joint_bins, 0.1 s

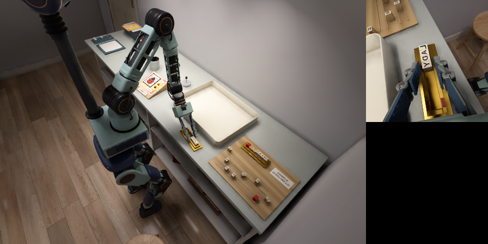R joints -12 39 -6 137 107 -43 172, 326 -165 849, -6 -72 -70, -100 7 1, 30. Torso joints 359. Base. Camera -96 -673 1714, 38 54 -75, 83 -55 3

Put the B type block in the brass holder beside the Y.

128 128 128 128 128 128 128 56 128 128 128 128
